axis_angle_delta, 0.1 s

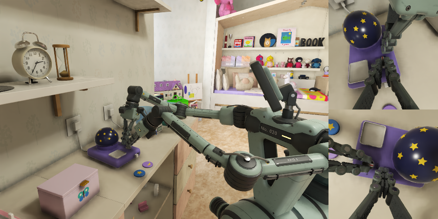R 637 -371 780, 28 19 -94, 55 -83 0, 0. L 622 -320 792, 37 -60 -70, -85 -52 -1, 7. Camera 799 483 1159, -38 -89 -25, -92 39 0

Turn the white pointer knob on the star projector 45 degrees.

right position: 0.0 0.0 -0.8; rotation: -0.04 1.00 0.06 0.6; gripper: 0.0
left position: 0.3 0.0 -0.2; rotation: 0.20 -0.23 -0.95 7.4; gripper: 0.0
